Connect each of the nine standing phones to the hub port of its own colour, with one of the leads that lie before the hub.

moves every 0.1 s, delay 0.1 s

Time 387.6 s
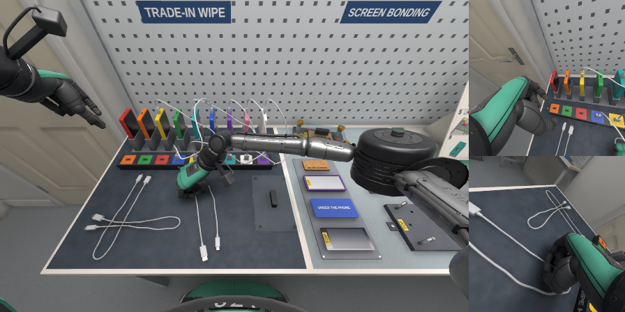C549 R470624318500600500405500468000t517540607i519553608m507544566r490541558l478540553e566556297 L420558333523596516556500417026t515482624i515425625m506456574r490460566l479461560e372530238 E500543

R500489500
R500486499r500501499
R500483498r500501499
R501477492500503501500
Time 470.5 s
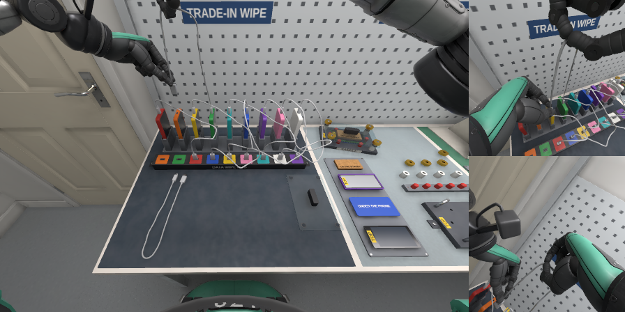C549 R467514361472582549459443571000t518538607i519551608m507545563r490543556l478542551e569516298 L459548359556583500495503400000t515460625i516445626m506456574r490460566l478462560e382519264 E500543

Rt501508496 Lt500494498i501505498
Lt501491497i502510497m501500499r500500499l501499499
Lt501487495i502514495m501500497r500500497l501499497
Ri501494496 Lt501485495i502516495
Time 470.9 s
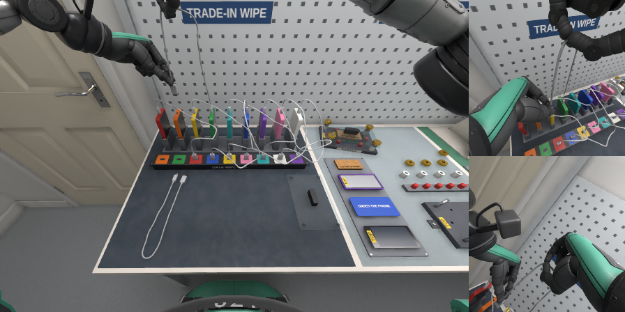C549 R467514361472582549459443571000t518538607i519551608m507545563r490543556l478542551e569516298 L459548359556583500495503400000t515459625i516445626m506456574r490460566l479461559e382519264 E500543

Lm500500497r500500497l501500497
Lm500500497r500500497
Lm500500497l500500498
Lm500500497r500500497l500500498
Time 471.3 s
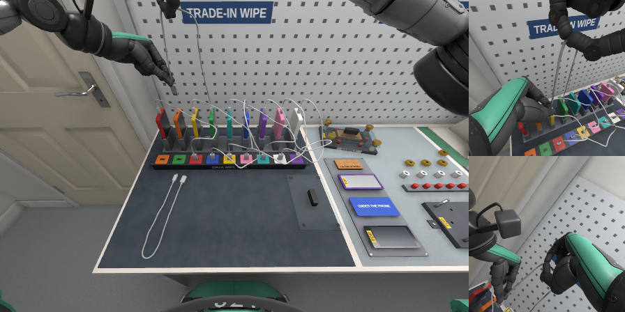C549 R467514361472582549459443571000t518538607i519551608m507545563r490543556l478542551e569516298 L459548359556583500495503400000t515460626i516447626m507456569r490460561l479461555e382519264 E500543

R501501499 L500501499m500500497l500500498
R505509496499499500500 L499505497m500500497r500499497l500499498
R510520492498498501500 L497509495499500500500m500500497l500499498
R512530488497498502500 L496515492498500500500m500500497
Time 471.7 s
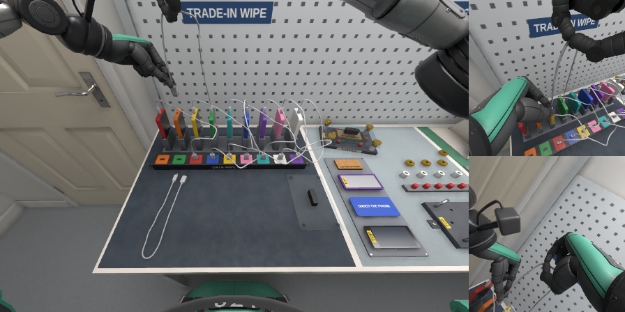C549 R468517360471583549459444571000t518539607i519551608m507545563r490543556l478542551e570516298 L458549358556583500495503400000t515460626i516447626m507456566r490460558l479460553e381519264 E500543

R512537485496497502500 L494520490497500499500m500499498r500499499l500499499
R510544483496497501500e522521496 L492525488497499499500l500499499
R508549482496497501500 L491526487497499499500m500499499r499499499
R506551481497497502500 L491528485497500499500r499499499l500499499
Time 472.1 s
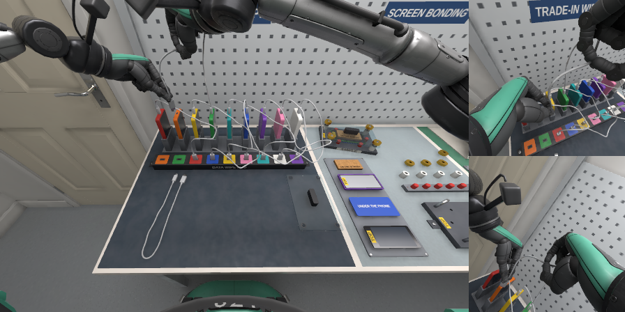C549 R472533354467584544457446572000t518539607i519551608m507545563r490543556l478542551e578525297 L456558354556583497496499400000t515460626i516447626m507455563r490459557l478459551e379523261 E500543

R505553481496497502500 L491528485496500499500
R504553483496496502500e513527494 L491529487496499499500r500499499
R504552485496496501500e512524493 L491529490496499499500
R504551489497497501500e511526492 L490531493496500499500
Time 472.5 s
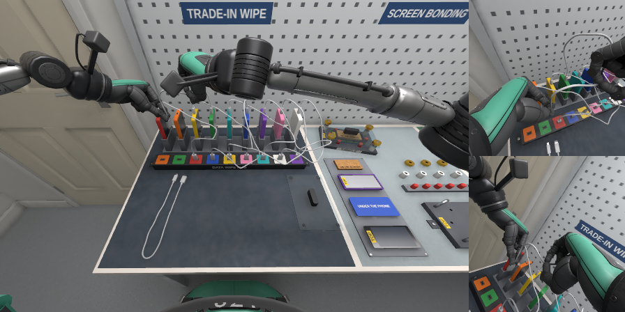C549 R474554346463585538455448573000t518539607i519551608m507545563r490543556l478542551e585536295 L452569348558581494497494400000t515460626i516447626m507455563r490458556l478458551e376526256 E500543

R502548492497497502500e508527492 L490529496496500499500
R501549497496497502500e505527492 L490531500495499499500
R500548500497497501500e502526493 L490531503495499499500
R498547503497498501500e499524494 L491530506495499499500
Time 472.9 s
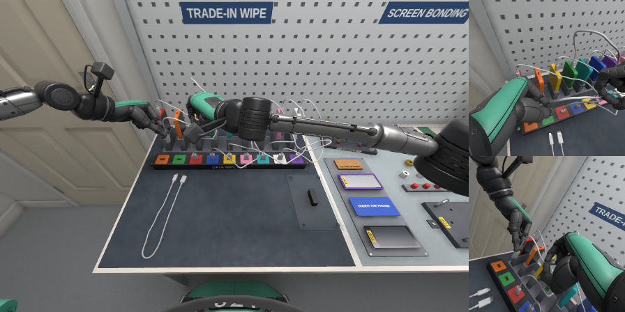C549 R474575344460586532453451573000t518538607i519551608m507545563r490543556l478542551e589547292 L448582347559580489497488401000t515460626i516447626m507455563r490457556l478458551e376530255 E500543

R498546503497498502500e497523494 L491532506495499499500
R501540504498498502500e499519493 L497528506496499499500
R506535505498498501500 L503524506
R510529505 L508519505499500500500
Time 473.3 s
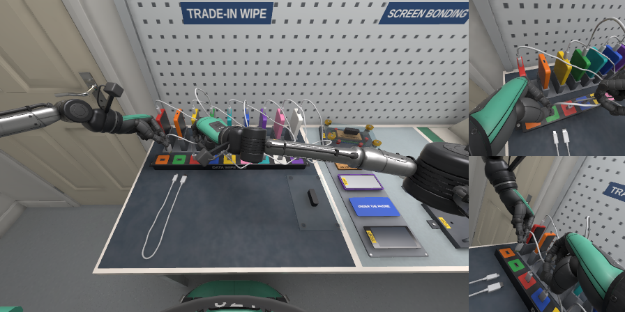C549 R474593345457586528452452574000t518538607i519551608m507545563r490543556l478542551e588557289 L446594349561578484498482402000t515460626i516447626m507455563r490457556l478458551e377532258 E500543

R511522504499499501500 L509515504
R509515503 L508510503
R506509502 L505507502
R502505500500499500500 L502503501
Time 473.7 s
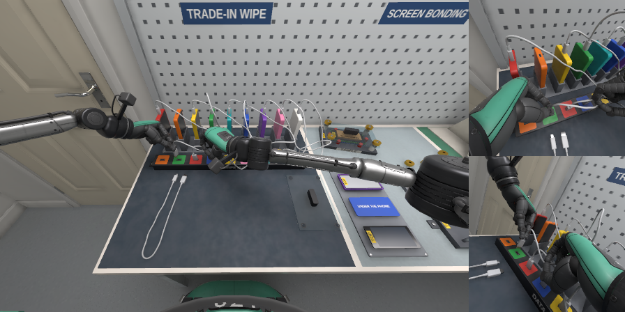C549 R478601346456586526452453574000t518539607i519551608m507545563r490543556l478542551e590561286 L449600351560578484498481402000t515460626i516447626m507455563r490457556l478458551e379533263 E500543

hold
R500500500
L500500500
hold
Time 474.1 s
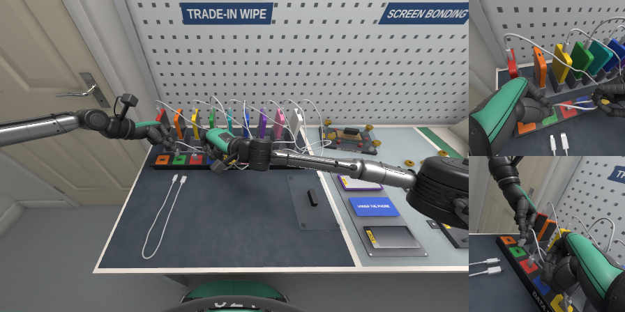C549 R479602346456586526451453573000t518538607i519551608m507545563r490543556l478542551e590561285 L449601351560578484498481402000t515460626i516447626m507455563r490457556l478458551e380533264 E500543

R500499500
hold
R500498500
hold
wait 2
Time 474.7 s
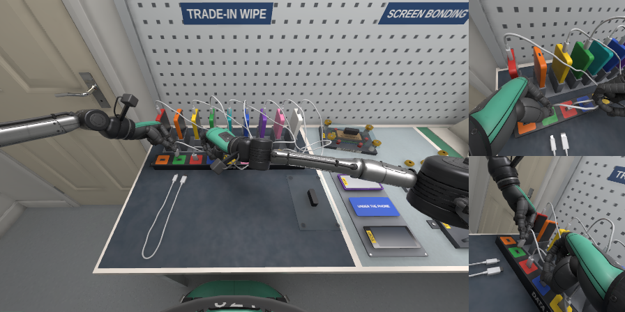C549 R479602346456586526451453573000t518539607i519551608m507545563r490543556l478542551e591561285 L449601351560578484498481402000t515460626i516447626m507455563r490457556l478458551e380533264 E500543

R498500493499507500500 L500501498500499498500
R496500486499515500500 L501503497500497496500
R494500482500519500500e487525494 L500505497500497496500
R494500483500519500500e483522497 L500504498e500499499
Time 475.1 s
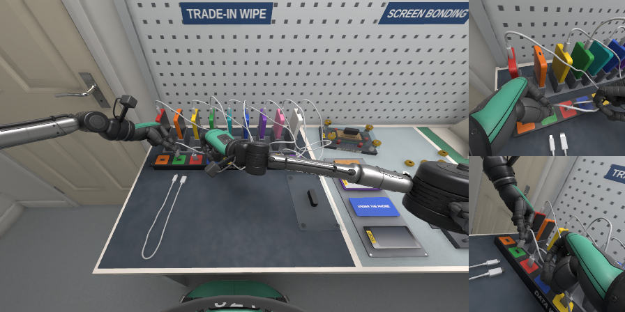C549 R478602344458586529458453578000t518539607i519551608m507545563r490543556l478542551e589565284 L449601351563576485499481402000t515460626i516447626m507455563r490457556l478458551e379534263 E500543

R493500484500519500500e478520499
R492500485500519500500 L501500500
R491500485500518500500
R490500485500518500500
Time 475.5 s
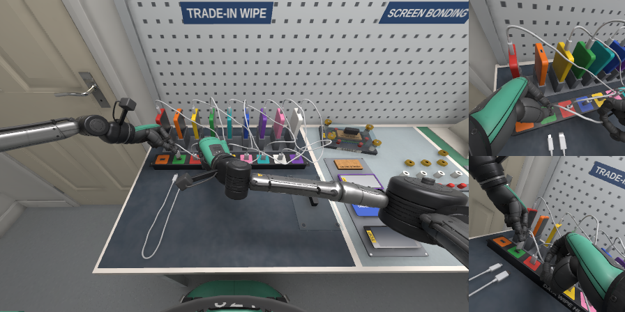C549 R475602338467586539480453586000t518539607i519551608m507545563r490543556l478542551e581573283 L450602350564575486500481402000t515460626i516447626m507455563r490457556l478458551e379534263 E500543

R488500486500519500500
R487500487500519499500
R487501488499518499500e458510499
R487500489499518500500e458507499
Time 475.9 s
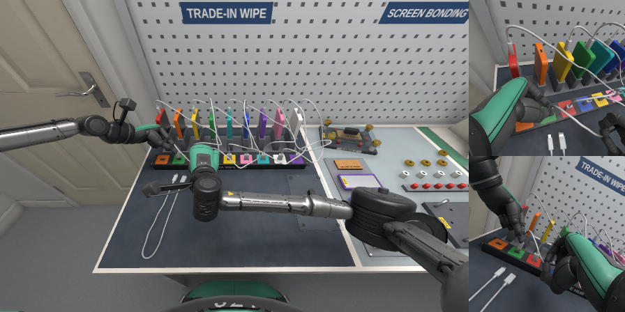C549 R471602332478586547502453588000t518539607i519551608m507545563r490543556l478542551e566581282 L450602350564575486500481402000t515460626i516447626m507455563r490457556l478458551e379534263 E500543

R486500490500519500500e456506496
R485500490500519499500e454505493
R484500491500518499500e454502492
R484501492499518500500e455499491
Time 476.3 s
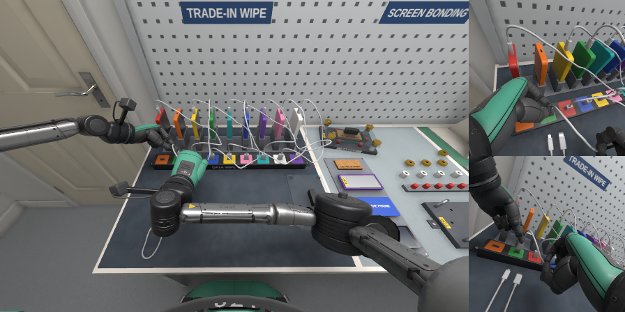C549 R466601328491586551525453584000t518539607i519551608m507545563r490543556l478542551e549583281 L450602350564575486500481402000t515460626i516447626m507455563r490457556l478458551e379534263 E500543

R483501493499518500500 L500500500
R484500494500517500500
R490500496500511500500
hold
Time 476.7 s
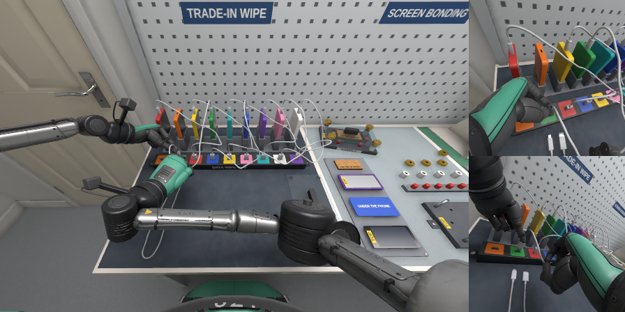C549 R460602325504586551545453576000t518539607i519551608m507545563r490543556l478542551e531582277 L450602350564575486500481402000t515460626i516447626m507455563r490457556l478458551e379534263 E500543

hold
hold
R500499500
hold
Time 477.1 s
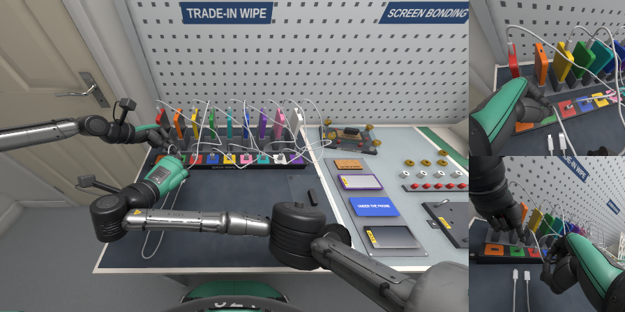C549 R459602325506586551548453574000t518539607i519551608m507545563r490543556l478542551e528582276 L450602350564575486500481402000t515460626i516447626m507455563r490457556l478458551e379534263 E500543

hold
L499500499
L498500498
L498501498
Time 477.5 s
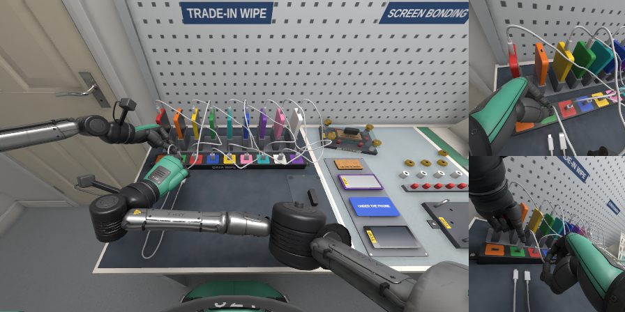C549 R459602325506586551548453574000t518539607i519551608m507545563r490543556l478542551e529582276 L449602350564575486500481402000t515460626i516447626m507455563r490457556l478458551e379534263 E500543

hold
L500501500
L500502500
L500503500
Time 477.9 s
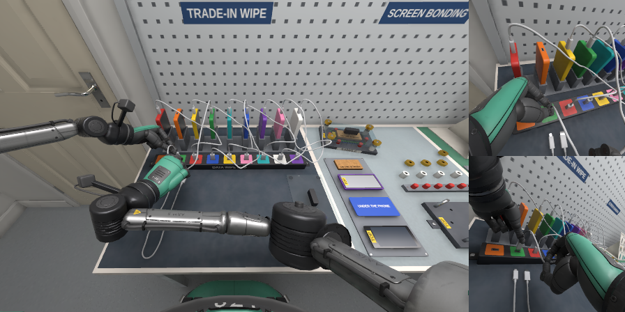C549 R459601325506586551548453574000t518539607i519551608m507545563r490543556l478542551e529582276 L449603350564575486500481402000t515460626i516447626m507455563r490457556l478458551e379534262 E500543

L500503500
hold
L500501500500499500500
hold
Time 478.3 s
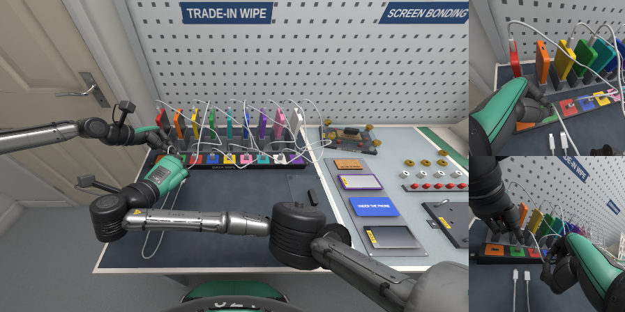C549 R459601325506586551548453574000t518539607i519551608m507545563r490543556l478542551e528582276 L449604350564575486500482402000t515460626i516448626m507455563r490457556l478458551e379534262 E500543

hold
L500504500t502482493i503516494
L501506500t502480492i503518493
L501508500t502479493
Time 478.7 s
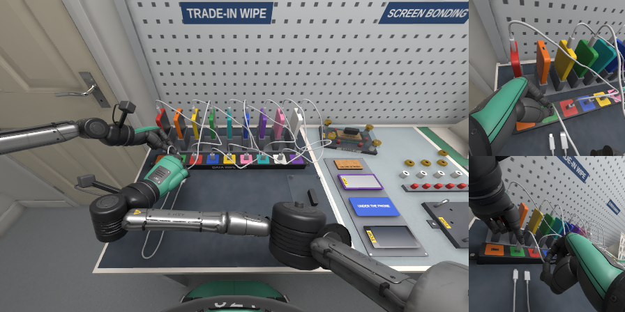C549 R459602325506586551548453574000t518539607i519551608m507545563r490543556l478542551e528582276 L449604350564575487501482402000t515460626i517448626m507455563r490457556l478458551e379534262 E500543

L500509500t501478493i502518493
L499511500i500518492
L499512499t500477492
L499514499
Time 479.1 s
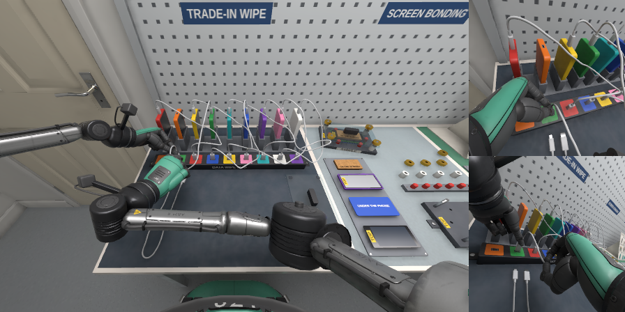C549 R459601325506586551548453574000t518539607i519551608m507545563r490543556l478542551e528582276 L449605351565575487501482402000t514462626i517452625m507455563r490457556l478458551e379535263 E500543

L498516498
hold
L499512498
hold
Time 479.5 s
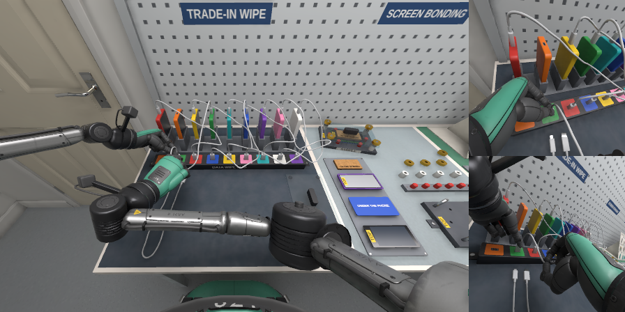C549 R459601325506586551548453574000t518539607i519551608m507545563r490543556l478542551e528582276 L449607351565575487501483402000t515461626i517451625m507455563r490457556l478458551e379536264 E500543

hold
R502500504499498501500t501507496i501494497 L500506499t502479493i503514494
R506499506498494502500i501495497 L500501500t502480494i502513495
R510498508497490503500t501506496e528500513 L500500500t501487496i501506497m500501503r500501502l500501501
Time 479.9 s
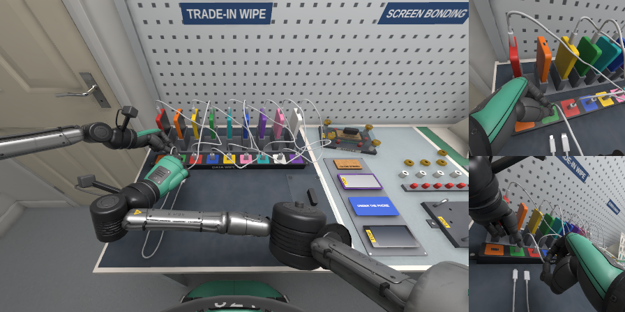C549 R459601325505586551547453575000t518539607i519551608m507545563r490543556l478542551e529582277 L449607351565575487501482402000t514461626i517451625m507455563r490457556l478458551e380536264 E500543

R512497508497486504500t501506497e536495518 L499500500t501492497i500502499m500502507r500502506l501502505
R515496509496484504500e543492520 L495497499t501503498i499491501m500501507r500503506l501502506
R517496509495483505500i501496498e547493515 L490493498t501496498i499494501m500500506r500501507l501502507
R517496510495482505500 L483487497t502498498i499491501m500500506
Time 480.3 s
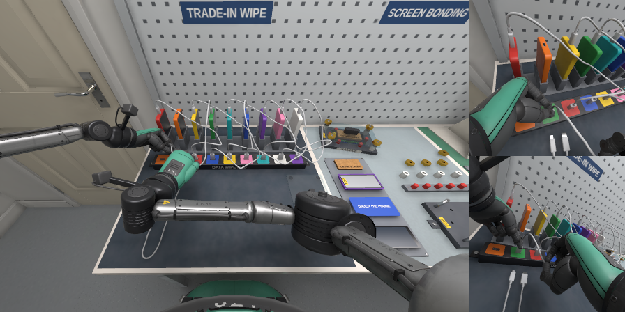C549 R464601328492588546536459584000t518538607i519551608m507545563r490543556l478542551e543581282 L448606351564575486501481402000t513464626i517451625m507457569r490460561l478460555e379535263 E500543

R516497510495482505500m500499501 L478480496t501496499i499496500r500499503
R517499510495482505500 L477474494t501503500i499493500
R517500510495482505500 L479465492t501500500i500497500r500500501
R518500511496482506500t500505497 L483458490t500506500i499493499
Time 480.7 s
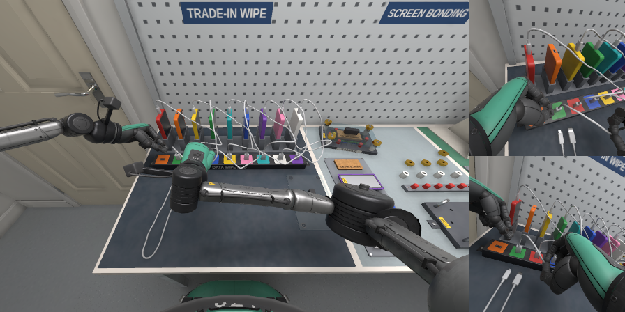C549 R470600332476590535516468593000t518539607i520551608m507545564r490543556l478542551e562579284 L441599349564575487501482402000t515461624i516446626m507457574r490460565l479461559e377534257 E500543

R517500511496482506500r500500501l501499501e543489496 L486454488500499501500t500510500i499489500
R515500509496484505500 L486455486501495504500t500515500i499484500
R512500508497487504500 L486460485501491508500t500515500i499485500
R508500506498491503500 L488469486500489510500
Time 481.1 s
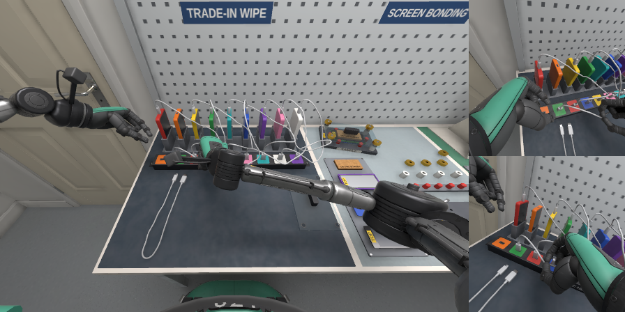C549 R476600335462590522495475597000t518538607i520551608m507544564r490543557l479541552e579576282 L434581345563577489505482402011t515472625i515435626m507457575r490460566l479461559e373532246 E500543

R506500504498494502500 L490477487500487511500
Rt500502498i500500499m500500503r500499501l500500501 L490481489501487512500
R502500501i500501499m500500506r500499502 L490481489501486512500
R502494498t500495499i499509500m500500506r500499505l500499504 L490481489501486512500
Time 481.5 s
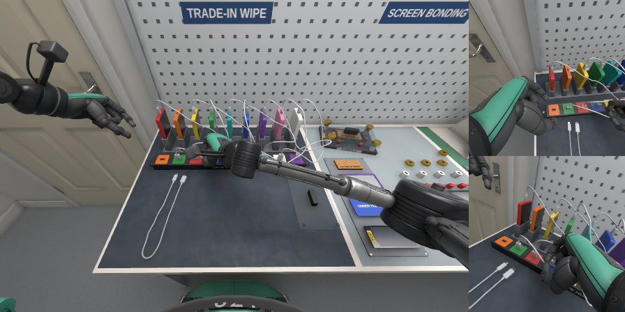C549 R478600337457589515486477596000t518538607i520552608m507544565r490542558l479541552e584573281 L428571340551586500524486404025t515481624i515425625m507457575r490460566l479461559e371532239 E500543

R505488496t500488501i498514500m499500506r500499504 L491482489501486511500
R509479494500499500500m499499505 L491483489500487511500
R512473491500499499500t500494500i499506500r500500502l500500502 L492484490500488510500
R511464485500497496500r500500502e509480507 L494486492500490509500
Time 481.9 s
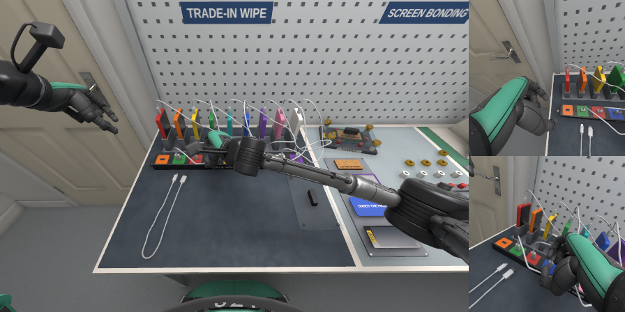C549 R480596336457589515486477596010t518529607i518564608m506544573r490541562l478540556e586572281 L424564336536593511545493411025t515481624i515425625m507457575r490460566l479461559e371531236 E500543

R508458480499495492500r500500502l500500502e504474514 L495489494501492507500
R503455475498492488500r500500502e495470519 L496492495500495506500
R498455471497490484500e486469523 L497495497500496504500
R494459472498487484500r500499501e482469522 L498497499
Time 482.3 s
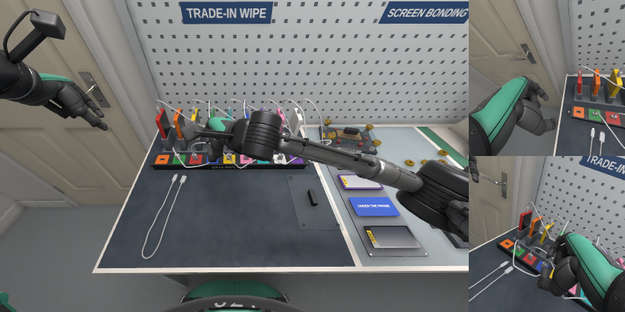C549 R484580328465593511478480595012t518528607i518566608m506543574r490541565l478540558e588563286 L421559333525596515556499417025t515481624i515425625m507457575r490460566l479461559e371530237 E500543

R492467475498484486500t500501500r500499501l501499501e483473519
R490480482499482490500t500503499i500497499m500500499r500499500l501499500
R488490488500481493500t500502500i500498500m501500500l501499501
R486496492501480495500t500502499i500498499l501500500
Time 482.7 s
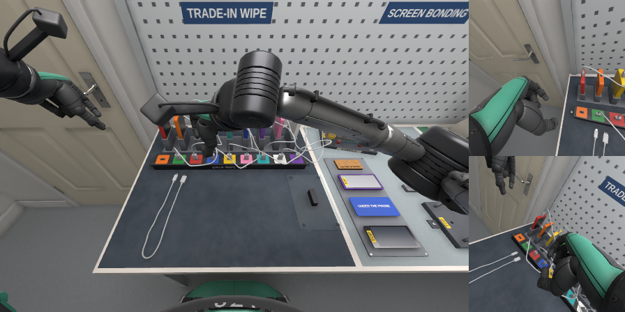C549 R482567318482598504456488589011t518529606i518565608m506543574r490540566l479539559e582552293 L420558333523596516557500418025t515481624i515425625m507457575r490460566l479461559e372530238 E500543

R486499493502480496500t500500501i500500501l500500501
R485501493502480497500
R485502493501480497500t500499500
R485502493501480497500m499500500
